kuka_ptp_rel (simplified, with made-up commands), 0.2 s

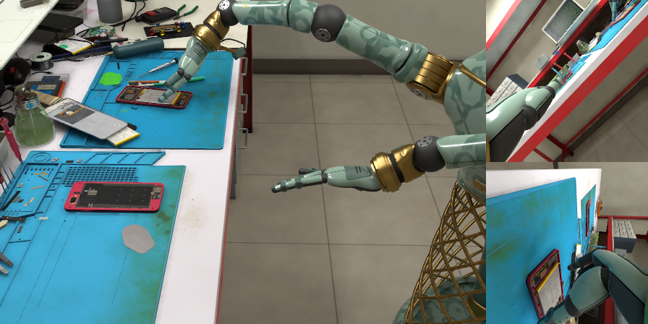R joints 134 43 -58 41 -105 62 44, 422 -589 790, 39 -56 -73, 82 57 0, 57, tips 13 -9 104, 13 85 105, 5 37 62. L joints 118 4 63 91 44 30 -91, 468 -127 749, 32 -29 -90, -67 60 -44, 23, tips 47 -87 62, 22 -117 85, 3 -129 86. Torso joints 402. Camera 1129 410 1401, -56 -62 -55, -73 68 -1

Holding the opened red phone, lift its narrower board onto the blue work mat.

R: GRIP(57.1)
L: GRIP(23.7)
